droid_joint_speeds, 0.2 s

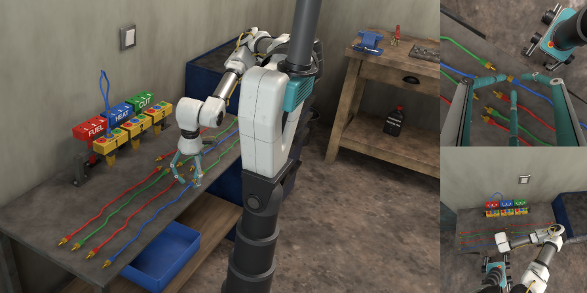R joints 75 49 -121 137 51 -78 8, 326 -171 21, 0 -12 -99, -1 99 -12, 40, tips 0 -26 200, 23 13 200, -23 14 200. Torso joints 445. Base. Camera -289 876 929, 38 -76 -53, -87 -49 8

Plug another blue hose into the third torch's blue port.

[-0.03, 0.00, -0.01, -0.03, -0.03, 0.02, -0.01, 0.77, 0.000, 0.000, 0.000, 0.000, 0.000, 0.000, 0.000, 0.000, 0.000, 0.000, 0.000, 0.000, 0.00]
